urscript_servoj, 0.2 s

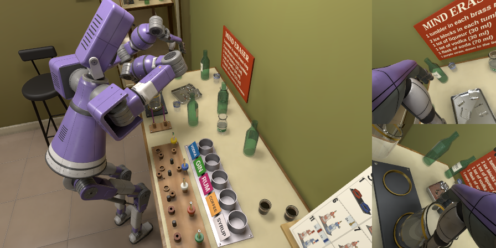R joints 131 3 -107 120 63 -94 107, 395 57 103, 3 -25 -97, 99 13 0, 75, tips 15 -2 125, 21 88 126, 4 89 126, -13 84 122. L joints 106 15 -47 94 42 -111 50, 580 39 279, 0 0 -100, -100 0 0, 96, tips 15 12 123, 21 -106 124, 4 -106 125, -13 -107 122. Torso joints 418. Base. Camera -255 -922 956, 49 54 -69, 71 -70 -4
servoj([2.2809, 0.0476, -1.8678, 2.0987, 1.1005, -1.6446, 1.8657]) # right
rq_move(55) # right
set_thumb([0.015, -0.002, 0.125]) # right
set_index([0.021, 0.088, 0.126]) # right
set_middle([0.004, 0.089, 0.126]) # right
set_ring([-0.013, 0.084, 0.122]) # right
servoj([1.8545, 0.2682, -0.8199, 1.6332, 0.7313, -1.9345, 0.8813]) # left
rq_move(0) # left
set_thumb([0.015, 0.012, 0.123]) # left
set_index([0.021, -0.106, 0.124]) # left
set_middle([0.004, -0.106, 0.125]) # left
set_ring([-0.013, -0.107, 0.122]) # left
set_torso([0.418])
set_base([0.000, 0.000, 0.0000])

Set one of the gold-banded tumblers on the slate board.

servoj([2.2667, 0.0430, -1.8817, 2.0956, 1.0829, -1.6415, 1.8740]) # right
rq_move(83) # right
set_thumb([0.015, 0.002, 0.126]) # right
set_index([0.021, 0.085, 0.126]) # right
set_middle([0.004, 0.087, 0.126]) # right
set_ring([-0.013, 0.083, 0.122]) # right
